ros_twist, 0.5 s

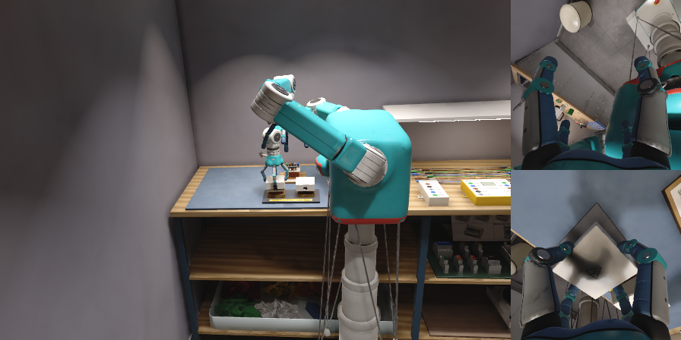R 352 -391 108, -2 2 -100, -100 -4 2, 81, tips 0 -48 123, 47 0 123, 0 46 123, -47 0 123. L 271 60 426, 1 50 -87, -1 -87 -50, 126, tips 0 73 123, 73 0 123, 0 -73 123, -73 0 123. Base. Camera 191 1370 864, 13 -92 -37, -99 -11 -7

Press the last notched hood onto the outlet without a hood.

right_twist: {linear: {x: 0.000, y: 0.002, z: -0.027}, angular: {x: 0.00, y: 0.00, z: 0.00}}
right_gripper: {position: 0.066}
right_thumb: {thumb_x: 0.000, thumb_y: 0.000, thumb_z: 0.000}
right_index: {index_x: 0.000, index_y: 0.000, index_z: 0.000}
right_middle: {middle_x: 0.000, middle_y: 0.000, middle_z: 0.000}
right_ring: {ring_x: 0.000, ring_y: 0.000, ring_z: 0.000}
left_twist: {linear: {x: -0.001, y: 0.000, z: 0.000}, angular: {x: 0.00, y: 0.00, z: 0.00}}
left_gripper: {position: 0.126}
left_thumb: {thumb_x: 0.000, thumb_y: 0.000, thumb_z: 0.000}
left_index: {index_x: 0.000, index_y: 0.000, index_z: 0.000}
left_middle: {middle_x: 0.000, middle_y: 0.000, middle_z: 0.000}
left_ring: {ring_x: 0.000, ring_y: 0.000, ring_z: 0.000}
cmd_vel: {linear: {x: 0.000, y: 0.000}, angular: {z: 0.000}}
